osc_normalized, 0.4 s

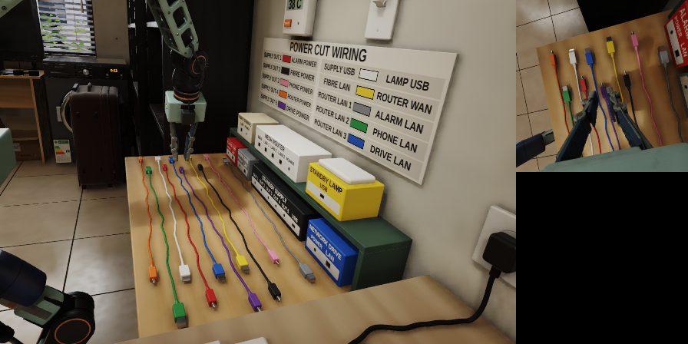R 464 301 802, -1 33 -94, 100 3 0, 20. Camera 307 -653 1129, 36 86 -36, 93 -36 8

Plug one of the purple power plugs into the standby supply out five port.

[0.009, 0.015, -0.194, -0.001, -0.014, 0.010, 0.71]
